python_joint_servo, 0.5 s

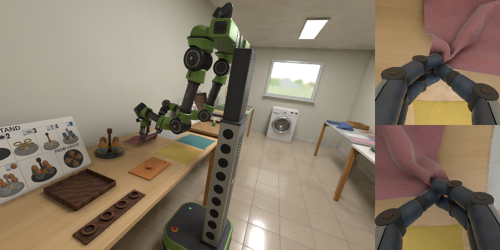R joints -9 6 95 39 -90 102, 511 -83 905, 6 0 -100, 0 -100 0, 0, tips 0 -6 145, 12 2 147, -12 3 147. L joints -7 5 96 39 -91 100, 510 103 905, 7 0 -100, 2 -100 0, 0, tips 0 5 145, 12 -3 148, -12 -3 147. Torso joints 728. Base. Camera -323 1123 1381, 41 -87 -26, -89 -45 11
right.servo_j([-0.160, 0.103, 1.659, 0.677, -1.567, 1.774])
right.gripper.move(0.000)
right.move_thumb(0.000, -0.006, 0.145)
right.move_index(0.012, 0.002, 0.147)
right.move_middle(-0.012, 0.003, 0.147)
left.servo_j([-0.115, 0.088, 1.678, 0.680, -1.584, 1.754])
left.gripper.move(0.000)
left.move_thumb(0.000, 0.005, 0.145)
left.move_index(0.012, -0.003, 0.148)
left.move_middle(-0.012, -0.003, 0.147)
torso.move(0.728)
base.move(0.000, 0.000, 0.000)

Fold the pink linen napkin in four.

right.servo_j([-0.173, -0.008, 1.663, 0.687, -1.519, 1.744])
right.move_thumb(0.000, 0.018, 0.131)
right.move_index(0.012, -0.017, 0.136)
right.move_middle(-0.012, -0.017, 0.136)
left.servo_j([-0.129, -0.028, 1.685, 0.686, -1.533, 1.721])
left.move_thumb(0.000, -0.019, 0.130)
left.move_index(0.012, 0.018, 0.135)
left.move_middle(-0.012, 0.017, 0.135)
